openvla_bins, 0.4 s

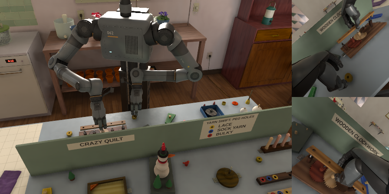R -233 151 1160, 0 80 60, 21 59 -78, 20, tips 17 29 123, 25 65 124, 6 65 125, -14 43 56. L -71 81 1305, -2 80 60, -5 -60 80, 40, tips 16 -18 124, 26 -75 125, 6 -75 124, -13 -40 67. Base. Camera 913, 1 -80 -60

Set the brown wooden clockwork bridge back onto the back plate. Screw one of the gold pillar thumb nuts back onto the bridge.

129 132 130 128 127 127 13 127 128 129 129 128 129 128 128 128 128 128 128 128 128 128 128 128 128 107 128 128 128 128 128 128 128 128 128 128 128 128 128 128 128
